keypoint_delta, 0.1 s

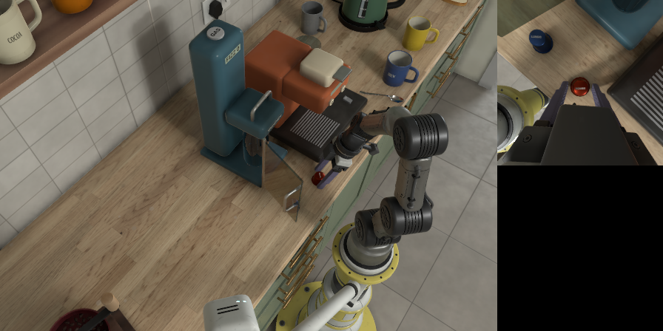R 186 1089 688, -34 94 -1, -2 0 100, 47. Camera 1109, -1 83 56, 100 1 0

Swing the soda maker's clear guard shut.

R501497500
